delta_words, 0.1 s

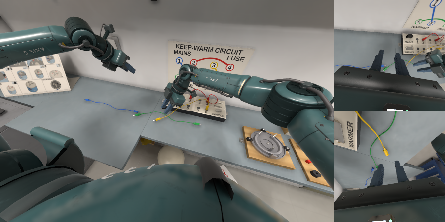R -9 403 392, -45 89 -7, 33 9 -94, 30. L -171 240 481, 31 77 56, 88 -1 -48, 30. Base. Head 18 47. Camera 1409, 0 73 68, 100 0 0

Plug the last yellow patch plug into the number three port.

R left 29 down 26 away 10 tipnear 5 cw 5 tipleft 5 L away 1 tipaway 0 E499499
